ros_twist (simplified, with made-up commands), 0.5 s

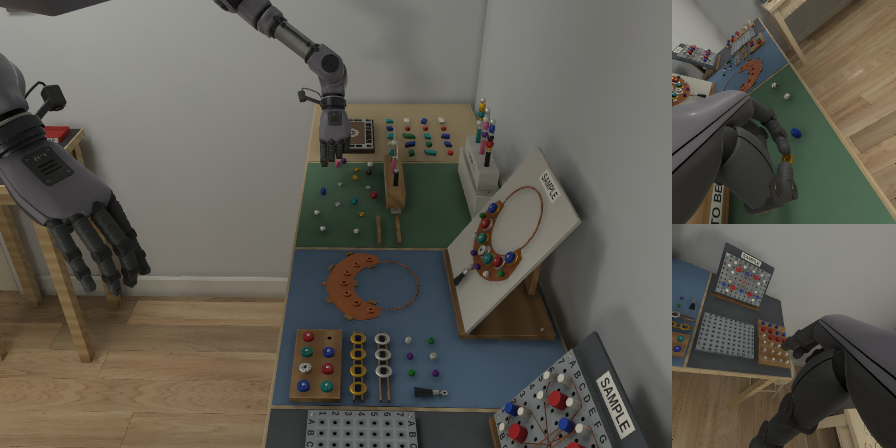R 430 -399 373, 0 0 -100, 100 0 0, 96, tips 15 -12 123, 26 105 124, 5 106 125, -16 106 122, -40 102 103. L 239 432 53, 1 -3 -100, -51 86 -3, 2, tips 15 -33 109, 22 -56 110, 5 -44 68, -11 -41 61, -27 -38 55. Base. Camera 942 -742 777, -42 72 -55, 87 49 -1

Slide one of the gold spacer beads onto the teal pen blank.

right_twist: {linear: {x: 0.000, y: 0.000, z: 0.000}, angular: {x: 0.00, y: 0.00, z: 0.00}}
right_gripper: {position: 0.096}
right_thumb: {thumb_x: 0.000, thumb_y: 0.000, thumb_z: 0.000}
right_index: {index_x: 0.000, index_y: 0.000, index_z: 0.000}
right_middle: {middle_x: 0.000, middle_y: 0.000, middle_z: 0.000}
right_ring: {ring_x: 0.000, ring_y: 0.000, ring_z: 0.000}
right_little: {little_x: 0.000, little_y: 0.000, little_z: 0.000}
left_twist: {linear: {x: 0.144, y: 0.115, z: 0.129}, angular: {x: 0.00, y: 0.00, z: 0.00}}
left_gripper: {position: 0.000}
left_thumb: {thumb_x: 0.000, thumb_y: 0.000, thumb_z: 0.000}
left_index: {index_x: 0.000, index_y: 0.000, index_z: 0.000}
left_middle: {middle_x: 0.000, middle_y: 0.000, middle_z: 0.000}
left_ring: {ring_x: 0.000, ring_y: 0.000, ring_z: 0.000}
left_little: {little_x: 0.000, little_y: 0.000, little_z: 0.000}
cmd_vel: {linear: {x: 0.000, y: 0.000}, angular: {z: 0.000}}
